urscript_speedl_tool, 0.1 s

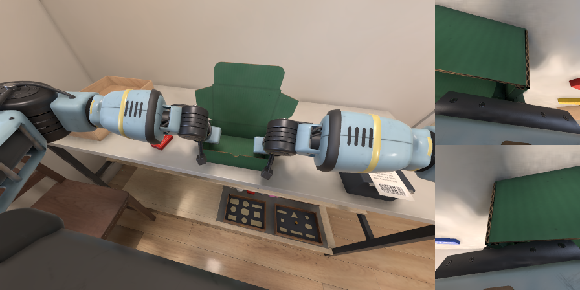R 186 407 338, 20 84 51, -98 12 19, 19. L -36 399 389, 10 83 55, -98 -1 20, 9. Base. Camera 430, 0 74 67, 100 0 0

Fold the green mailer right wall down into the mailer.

speedl(in_tool([-0.032, -0.009, -0.052, 0.00, 0.00, 0.00]), a=5) # right
rq_move(213) # right
speedl(in_tool([0.000, 0.000, 0.000, 0.00, 0.00, 0.00]), a=5) # left
rq_move(255) # left
set_base([0.000, 0.000, 0.00])
